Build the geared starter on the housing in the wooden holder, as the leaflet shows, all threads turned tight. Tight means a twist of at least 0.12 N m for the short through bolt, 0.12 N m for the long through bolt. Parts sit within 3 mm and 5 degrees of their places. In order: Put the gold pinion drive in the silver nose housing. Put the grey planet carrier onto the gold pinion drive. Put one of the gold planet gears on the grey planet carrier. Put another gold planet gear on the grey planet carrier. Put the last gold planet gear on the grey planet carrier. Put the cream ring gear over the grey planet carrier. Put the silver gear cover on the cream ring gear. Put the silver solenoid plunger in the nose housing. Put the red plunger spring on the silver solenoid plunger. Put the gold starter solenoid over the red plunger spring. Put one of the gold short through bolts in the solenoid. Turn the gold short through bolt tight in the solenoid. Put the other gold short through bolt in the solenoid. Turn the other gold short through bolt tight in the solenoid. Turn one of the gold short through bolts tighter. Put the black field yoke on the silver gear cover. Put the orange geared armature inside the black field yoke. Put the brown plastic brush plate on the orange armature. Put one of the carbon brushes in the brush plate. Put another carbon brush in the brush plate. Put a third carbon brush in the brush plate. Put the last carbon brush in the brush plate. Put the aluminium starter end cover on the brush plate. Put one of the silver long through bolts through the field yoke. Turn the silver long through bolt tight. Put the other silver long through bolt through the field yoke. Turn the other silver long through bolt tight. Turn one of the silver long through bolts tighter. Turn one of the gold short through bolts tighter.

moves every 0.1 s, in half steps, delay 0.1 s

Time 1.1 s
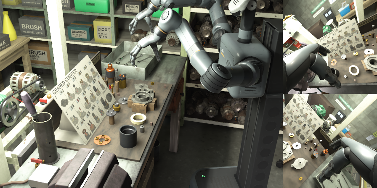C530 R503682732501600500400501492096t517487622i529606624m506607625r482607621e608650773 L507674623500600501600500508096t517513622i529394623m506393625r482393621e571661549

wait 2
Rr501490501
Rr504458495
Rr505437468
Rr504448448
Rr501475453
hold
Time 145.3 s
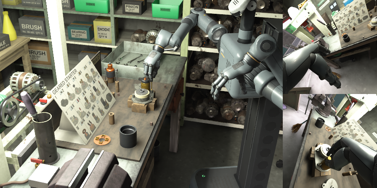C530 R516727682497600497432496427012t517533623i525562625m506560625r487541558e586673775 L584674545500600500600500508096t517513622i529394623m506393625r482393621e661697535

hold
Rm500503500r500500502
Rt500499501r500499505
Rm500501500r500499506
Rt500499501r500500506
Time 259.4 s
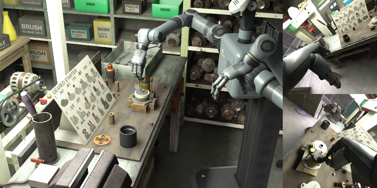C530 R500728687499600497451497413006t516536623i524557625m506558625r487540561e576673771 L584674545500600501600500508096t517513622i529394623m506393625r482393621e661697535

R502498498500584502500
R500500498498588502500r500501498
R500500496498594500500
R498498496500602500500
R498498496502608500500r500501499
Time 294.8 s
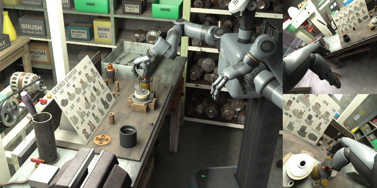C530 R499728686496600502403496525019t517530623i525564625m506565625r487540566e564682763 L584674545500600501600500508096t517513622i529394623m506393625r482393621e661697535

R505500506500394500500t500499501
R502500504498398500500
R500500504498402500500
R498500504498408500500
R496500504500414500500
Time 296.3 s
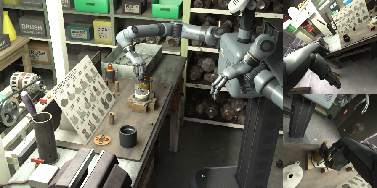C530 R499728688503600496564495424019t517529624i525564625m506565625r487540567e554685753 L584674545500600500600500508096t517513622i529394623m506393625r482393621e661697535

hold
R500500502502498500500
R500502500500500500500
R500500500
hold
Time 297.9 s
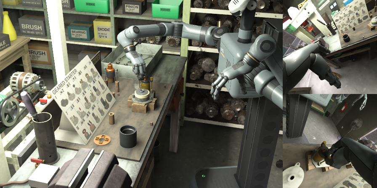C530 R499728688503600497547496412007t517536624i525560625m506558624r487540564e557684756 L584674545500600501600500508096t517513622i529394623m506393625r482393621e661697535

R502498498498602500500t501510497i500494498m500497499r500500497
R502500498500600500500t502511496i499493498m500496498r500500497
R502500498500594500500t502512496m500495498r500500497
R502498498498588500500
R500498498498584500500r500501498
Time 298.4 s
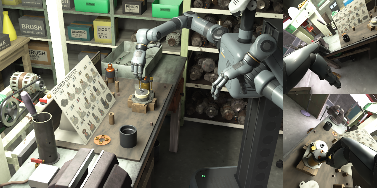C530 R500728687499600498457497410006t517537623i525560625m506559624r487540560e575676771 L584674545500600501600500508096t517513622i529394623m506393625r482393621e661697535

R500498496498582502500r500501498
R500498496498584502500e494522499
R500498496498590500500
R498500496500598500500r500501499
R496500496500604500500
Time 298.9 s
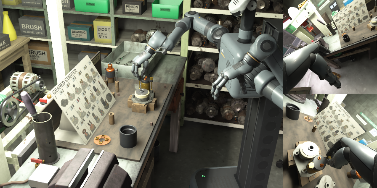C530 R500728687497600499406496466006t515537623i525560625m506559625r487541557e576678771 L584674546500600500600500508096t517513622i529394623m506393625r482393621e661697535

R496500496500606500500e418534439
R496498496500588500500
R496498498502564500500e445510447
R498498498502538500500
R498498500502516500500
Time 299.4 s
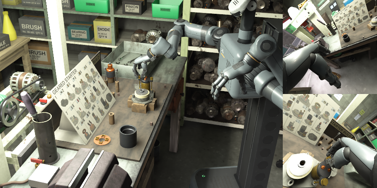C530 R499728686496600501411496546006t515537623i525559625m506558624r486542556e559685759 L584674545500600500600500508096t517513622i529394623m506393625r482393621e661697535

hold
Rt504512496i499493497r500501500
Rm500496498
Rt502506498i500497499m500498499
Rt499500500i500500501m500501500r500499500
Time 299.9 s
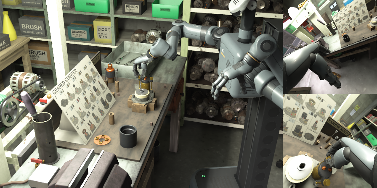C530 R499728686496600502414496552006t516537623i525559624m506558624r486543556e558686757 L584674545500600500600500508096t517513622i529394623m506393625r482393621e661697535

Rt500499500i500501500
Rt500499500i500502500m500502500
Rt500498500i500503500m500502500
Rt500497500i500504500m500504500
Rt501495500m500505500r500499504
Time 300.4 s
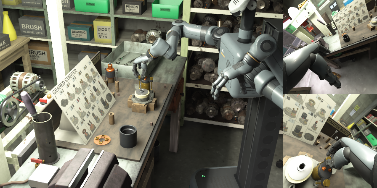C530 R499728686496600502414496552011t515534624i525562625m506561625r487542556e558686757 L584674545500600500600500508096t517513622i529394623m506393625r482393621e661697535

Rm500503500r500499505
Rr500499505
Rr500499506
Rr500499505
Rr500500504
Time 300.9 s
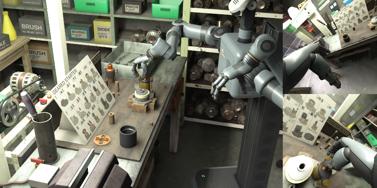C530 R499728686496600503414496552019t516529624i525565625m506565625r487541562e557686757 L584674545500600500600500508096t517513622i529394623m506393625r482393621e661697535

R500502500500492500500
R500502500500482500500
R502500502500456500500t501500500
R502500504500424500500
R503500506500402500500
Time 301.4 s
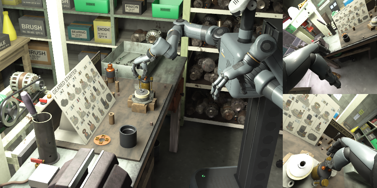C530 R499728686496600502407496537019t517529624i525565625m506565625r487541566e561685760 L584674545500600501600500508096t517513622i529394623m506393625r482393621e661697535

R505500506500396500500e579456555
R502500504498400500500
R500500502498406500500t499499500
R498500502498410500500
R496500504500414500500
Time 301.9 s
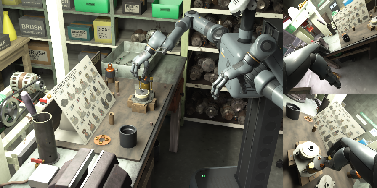C530 R500728687497600499413497451019t517530623i525565625m506565625r487541566e578676772 L584674545500600501600500508096t517513622i529394623m506393625r482393621e661697535

R496502504500416500500
R496500502498414500500
R498498500498410500500
R498498498500404500500
R498498500500398500500
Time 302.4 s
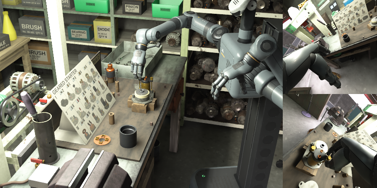C530 R500728688499600496475496403020t517529623i525565625m506565625r487541566e573677769 L584674545500600500600500508096t517513622i529394623m506393625r482393621e661697535

R496498500500396498500e424530437
R496500500502398498500
R498500500502412500500
R498502500502436500500
R500500502504462500500
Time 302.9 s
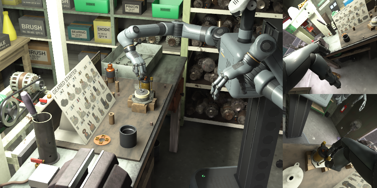C530 R499728688503600496560495420020t517529623i525565625m506565625r487541566e554685753 L584674545500600500600500508096t517513622i529394623m506393625r482393621e661697535

R500500502
hold
R500500500500500500500
R500500500
hold
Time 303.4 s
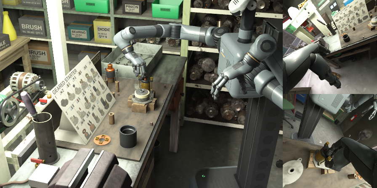C530 R499728688503600497573496432020t517529623i525565625m506565625r487541566e551686748 L584674545500600500600500508096t517513622i529394623m506393625r482393621e661697535

Ri500499500
Rt500505500i499494500m500495500
hold
Ri499494500m500495500
Rt500504500i500499499m500495500
Rt500504500m500495500
Rt500501500i500496499m500499500
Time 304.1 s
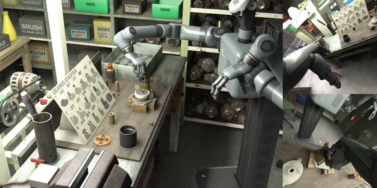C530 R499728688503600498573496431010t517534624i525560625m506559625r487541566e551686748 L584674545500600501600500508096t517513622i529394623m506393625r482393621e661697535

R500500502500508500500t501510497i499491498m500495497r500500499
R500500502500518500500t502517493i499487496m500491495r500500497
R500500500500540500500t502519493i499487496m500491495e523492532
R502500500500562500500t503521491i499487495m500490494r500500497
R502500500500576502500t504523490i499485494m500489494r500500497
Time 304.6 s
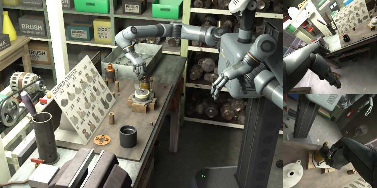C530 R499728688503600497561496421007t516536623i525559625m506558624r487541564e553685752 L584674545500600501600500508096t517513622i529394623m506393625r482393621e661697535

R502498500498580500500t504524489m500488494e558478561
R502498500498580500500t504524490r500500497
R502498500500580500500
R502498500500580500500r500501497
R502500500500580500500
